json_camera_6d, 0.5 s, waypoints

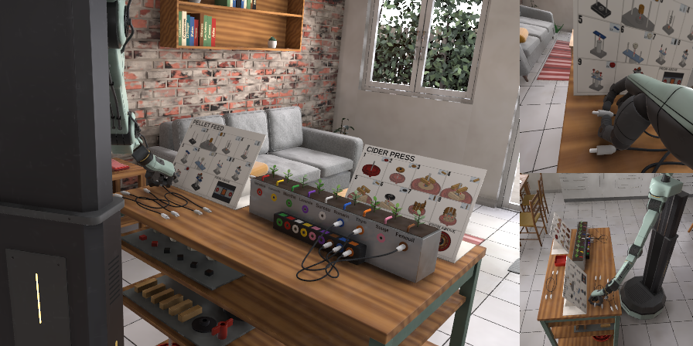R -395 55 1908, -17 80 58, 95 -4 32, 0, tips 21 41 128, 29 66 130, 8 54 75, -13 51 67. Base. Camera 1468, 5 -96 -28
{"arm": {"position": [-0.395, 0.055, 1.908], "rotation": [-0.278, -0.605, 0.746, 0.946, -0.037, 0.322], "gripper": 0.000, "thumb": [0.021, 0.041, 0.128], "index": [0.029, 0.066, 0.130], "middle": [0.008, 0.054, 0.075], "ring": [-0.013, 0.051, 0.067]}, "base": [0.000, 0.000, 0.000]}

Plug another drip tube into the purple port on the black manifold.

{"arm": {"position": [-0.406, -0.026, 1.895], "rotation": [-0.281, -0.603, 0.746, 0.945, -0.037, 0.326], "gripper": 0.000, "thumb": [0.026, 0.056, 0.120], "index": [0.028, 0.053, 0.122], "middle": [0.008, 0.054, 0.075], "ring": [-0.013, 0.051, 0.067]}, "base": [0.000, 0.000, 0.001]}
